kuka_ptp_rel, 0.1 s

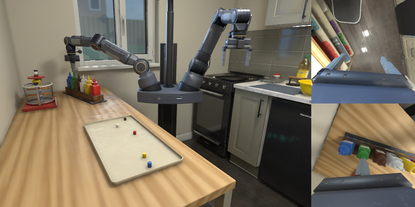R joints 90 41 -55 41 46 91 -102, -109 -762 201, 0 -1 -100, 36 93 -1, 0. L joints 0 10 -1 86 -20 83 1, 431 308 305, 0 0 -100, 0 100 0, 110. Torso joints 581. Base. Camera 1427 -101 395, -96 0 -29, 0 100 0

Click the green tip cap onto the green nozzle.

R: PTP_REL {A1 0.35, A2 0.11, A3 0.12, A4 -0.55, A5 0.09, A6 0.30, A7 0.12}
